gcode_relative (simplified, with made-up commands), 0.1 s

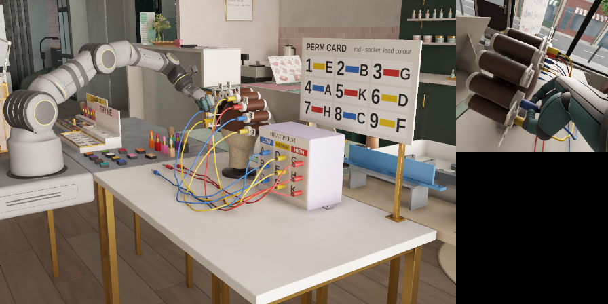R 650 109 204, 47 -2 -88, -5 -100 0, 1, tips 12 29 89, 15 49 92, 6 37 53. Base. Camera -204 -1298 486, 53 81 -25, 83 -55 0

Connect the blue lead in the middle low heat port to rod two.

G91 G1 X-1.8 Y-0.2 Z-0.2 A0.0 B0.0 C0.0 S0.0
M100 (thumb) -0.1 -2.0 2.6
M100 (index) -0.5 2.1 2.4
